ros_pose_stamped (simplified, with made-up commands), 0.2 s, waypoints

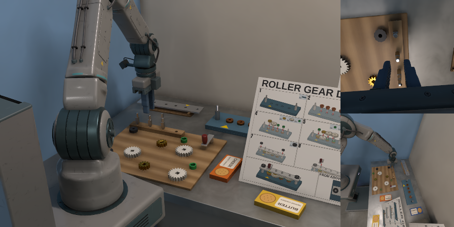R 542 213 96, 0 0 -100, 99 16 0, 24. Base. Camera -538 -693 765, 72 54 -44, 58 -81 -5
pose: {position: {x: 0.5416, y: 0.2132, z: 0.0957}, orientation: {x: 0.648, y: 0.761, z: -0.001, w: 0.003}}
gripper: {position: 0.0238}
base: {forward: 0.0000, left: 0.0000, turn_left: 0.000}

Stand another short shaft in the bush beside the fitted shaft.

pose: {position: {x: 0.5417, y: 0.2143, z: 0.0905}, orientation: {x: 0.648, y: 0.761, z: -0.001, w: 0.003}}
